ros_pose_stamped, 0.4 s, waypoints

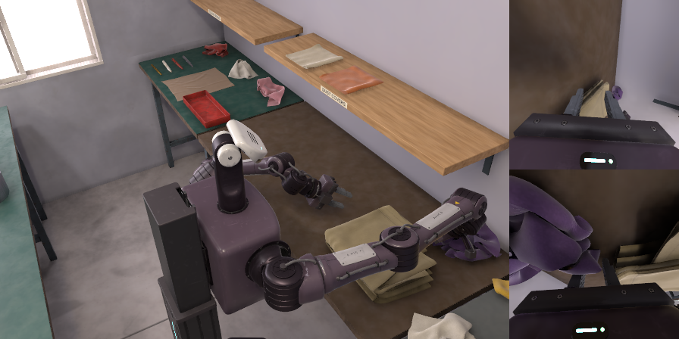R 693 -112 32, 8 57 -82, -100 9 -4, 30. L 511 136 88, 80 -23 -56, 53 -15 83, 40. Base. Camera -276 -887 1176, 33 73 -59, 89 -46 -7
right_pose: {position: {x: 0.6928, y: -0.1123, z: 0.0321}, orientation: {x: -0.649, y: 0.699, z: 0.189, w: 0.234}}
right_gripper: {position: 0.0300}
left_pose: {position: {x: 0.5108, y: 0.1363, z: 0.0878}, orientation: {x: 0.704, y: 0.531, z: 0.284, w: 0.376}}
left_gripper: {position: 0.0396}
base: {forward: 0.0000, left: 0.0000, turn_left: 0.000}

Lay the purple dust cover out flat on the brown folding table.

right_pose: {position: {x: 0.6938, y: -0.1062, z: 0.0199}, orientation: {x: -0.648, y: 0.699, z: 0.189, w: 0.234}}
right_gripper: {position: 0.0330}
